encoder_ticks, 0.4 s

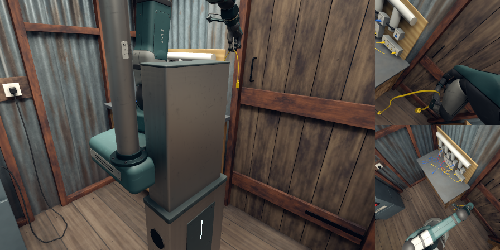R joints 88 -2 99 44 -2, 87 -500 1306, -3 -2 -100, 6 -100 2, 0, tips 18 35 107, 20 50 108, 6 44 66. Torso joints 696. Base. Camera -464 390 1325, 65 -68 -35, -72 -69 1
3054,2026,3177,2552,2020,0,18,35,107,20,50,108,6,44,66,696,0,0,2048

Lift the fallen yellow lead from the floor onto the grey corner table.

3054,2025,3186,2544,2020,0,18,38,105,20,47,107,6,44,66,739,0,0,2048
